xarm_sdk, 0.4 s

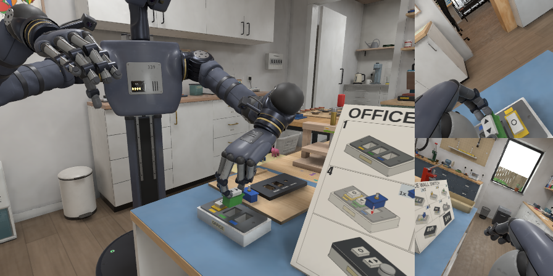R 638 -118 301, 28 42 -86, 86 28 42, 96, tips 15 -12 123, 21 106 124, 4 106 125, -13 107 122, -28 104 102. L 638 120 86, -8 -11 -99, -35 93 -8, 27, tips 15 -24 124, 23 -67 125, 6 -67 125, -10 -43 56, -22 -42 51. Base. Camera 1099 -92 315, -92 31 -23, 32 95 -2
right.set_servo_cartesian([638.0, -118.0, 301.5, 153.8, -16.6, 116.3])
right.set_gripper_position(850)
right.move_thumb(14.9, -12.0, 123.1)
right.move_index(21.1, 105.7, 124.2)
right.move_middle(4.0, 106.3, 125.3)
right.move_ring(-12.5, 106.7, 121.6)
right.move_little(-28.1, 104.4, 102.2)
left.set_servo_cartesian([637.7, 120.1, 86.3, -175.4, -6.6, -160.0])
left.set_gripper_position(242)
left.move_thumb(15.1, -24.4, 124.2)
left.move_index(23.3, -66.7, 125.3)
left.move_middle(6.3, -66.6, 125.4)
left.move_ring(-9.7, -43.2, 55.6)
left.move_little(-22.0, -41.7, 50.7)
base.move(0.0, 0.0, 0.0)

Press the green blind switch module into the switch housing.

right.set_servo_cartesian([637.9, -118.0, 301.5, 153.8, -16.6, 116.3])
left.set_servo_cartesian([637.9, 119.9, 81.8, -175.4, -6.5, -159.9])
left.set_gripper_position(110)
left.move_thumb(16.1, -38.3, 121.1)
left.move_index(22.5, -59.3, 123.5)
left.move_middle(5.7, -60.3, 123.2)
left.move_ring(-9.8, -43.5, 55.5)
left.move_little(-21.7, -41.7, 50.7)
